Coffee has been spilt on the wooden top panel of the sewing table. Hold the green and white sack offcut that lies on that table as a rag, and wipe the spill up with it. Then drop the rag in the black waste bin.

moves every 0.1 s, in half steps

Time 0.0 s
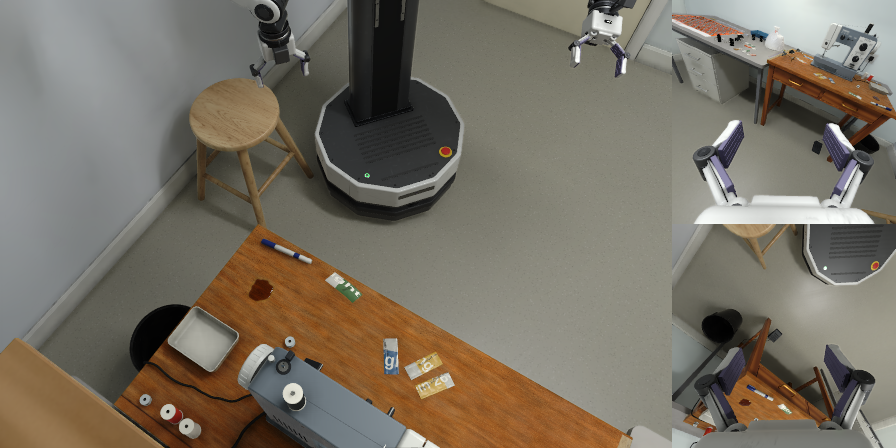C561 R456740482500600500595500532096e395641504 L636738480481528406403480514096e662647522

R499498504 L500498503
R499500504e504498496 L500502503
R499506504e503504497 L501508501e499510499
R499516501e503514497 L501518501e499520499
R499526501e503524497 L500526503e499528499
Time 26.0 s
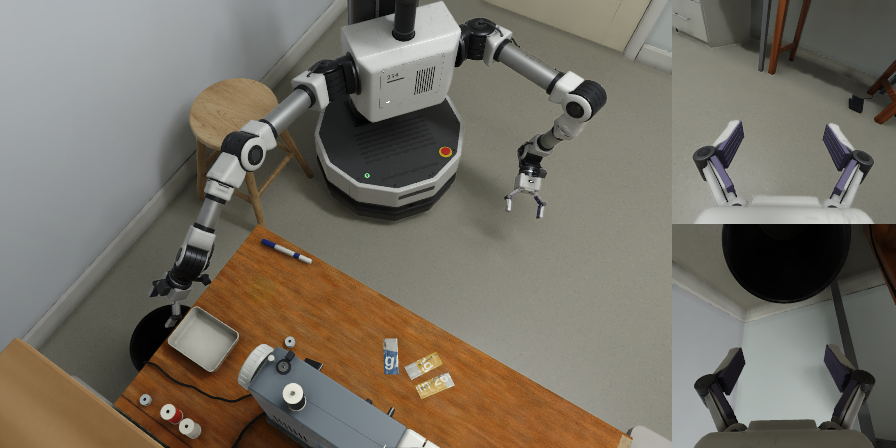C561 R360863386444574463556501417096e423797473 L636902480481528406403480514096e662810522

done
